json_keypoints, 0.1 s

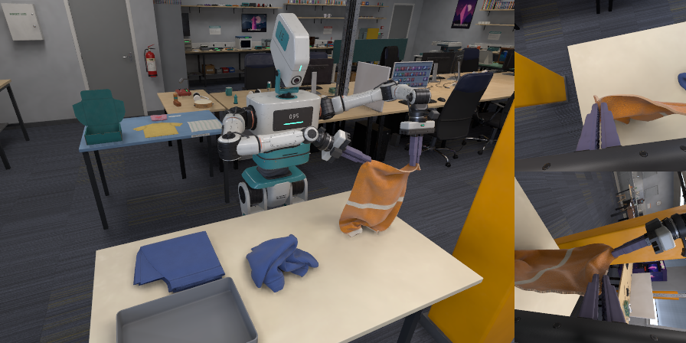R 484 146 1134, 36 84 -40, 46 21 86, 7. L 544 340 1115, 25 -6 -97, -8 -100 5, 4. Base. Camera 1303 -677 1635, -82 35 -46, 39 92 1
{"right": {"points": [440.0, 44.6, 1182.2, 477.5, 142.9, 1123.0, 489.7, 148.5, 1146.0]}, "left": {"points": [514.1, 348.2, 1230.6, 542.8, 328.3, 1115.2, 544.8, 352.5, 1114.0]}, "base": [0.0, 0.0, 0.000]}

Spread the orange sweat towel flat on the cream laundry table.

{"right": {"points": [448.3, 32.9, 1201.3, 490.4, 130.5, 1143.9, 505.2, 133.7, 1166.7]}, "left": {"points": [514.4, 339.9, 1251.7, 551.2, 319.5, 1138.9, 553.3, 339.4, 1137.8]}}
